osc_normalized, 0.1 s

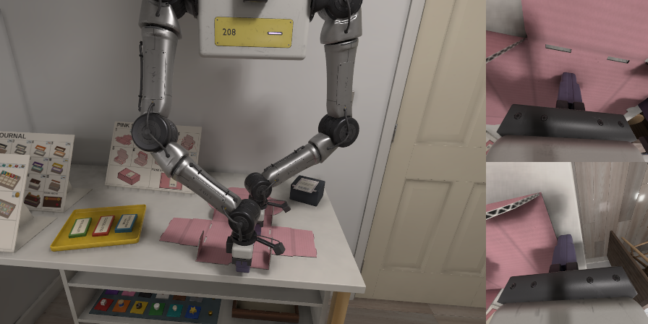R 279 -18 812, 0 0 -100, 99 -16 0, 0. L 110 31 815, 0 0 -100, 99 -16 0, 0. Base. Camera 911 -59 1401, -92 5 -38, 4 100 3

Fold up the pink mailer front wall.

[-0.018, 0.003, 0.015, 0.000, 0.000, 0.000, 0.99, 0.000, 0.000, 0.000, 0.000, 0.000, 0.000, 1.00, 0.000, 0.000, 0.000]
